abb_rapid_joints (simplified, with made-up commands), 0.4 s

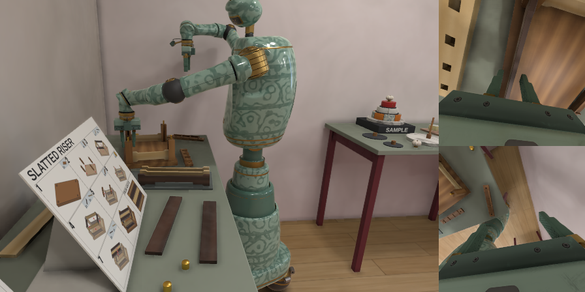R joints 166 63 -147 119 -96 106 -172, 362 -343 372, 0 -1 -100, -1 -100 1, 110. L joints 74 10 -83 50 100 -93 -6, 581 106 56, 1 -2 -100, -96 -29 0, 35. Torso joints 378. Base. Camera 181 1414 485, -1 -95 -31, -100 0 4
T_ROB_R: MoveAbsJ [166.1,62.5,-146.5,119.2,-95.7,106.4,-172.2], v10, fine, tool0;
T_ROB_R: g_MoveTo 110.0;
T_ROB_L: MoveAbsJ [74.0,10.3,-82.9,49.6,100.4,-93.0,-5.9], v10, fine, tool0;
T_ROB_L: g_MoveTo 35.5;
Set_torso [378.0];
Set_base [0.0,0.0,0.0];

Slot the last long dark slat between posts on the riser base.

T_ROB_L: MoveAbsJ [78.9,20.5,-85.4,68.7,107.0,-100.1,12.9], v200, fine, tool0;
